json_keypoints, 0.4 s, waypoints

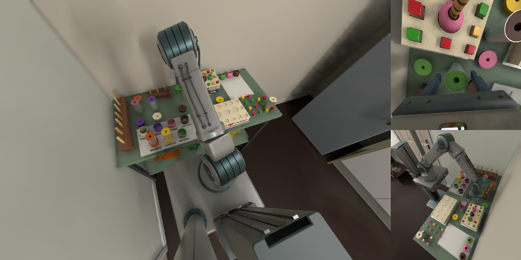R 637 -40 82, 2 -7 -100, -95 -32 1, 72. Base. Camera -15 127 733, 45 -17 -88, -35 -94 0
{"arm": {"points": [634.7, -31.8, 201.6, 680.1, -25.3, 81.6, 592.9, -55.2, 82.3]}, "base": [0.0, 0.0, 0.000]}

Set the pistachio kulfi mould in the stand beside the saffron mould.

{"arm": {"points": [634.3, -32.7, 201.0, 666.0, -30.9, 81.0, 606.3, -51.4, 81.5]}, "base": [0.1, 0.0, 0.000]}
